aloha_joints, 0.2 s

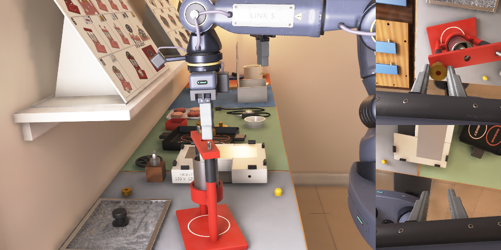R joints -5 7 11 77 -21 101 -2, 401 -247 319, 0 0 -100, 26 -97 0, 32. L joints -8 27 1 62 -20 94 9, 521 244 258, 0 0 -100, 2 -100 0, 28. Torso joints 478. Base. Camera 430 1012 500, 16 -95 -28, -99 -15 -7
[-0.137, 0.465, 0.017, 1.081, -0.354, 1.646, 0.155, 0.26, -0.079, 0.118, 0.196, 1.349, -0.369, 1.761, -0.041, 0.29, 0.478, 0.000, 0.000, 0.000]

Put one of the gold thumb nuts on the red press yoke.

[-0.135, 0.465, 0.017, 1.095, -0.353, 1.632, 0.159, 0.21, -0.079, 0.119, 0.196, 1.349, -0.369, 1.761, -0.041, 0.29, 0.478, 0.000, 0.000, 0.000]
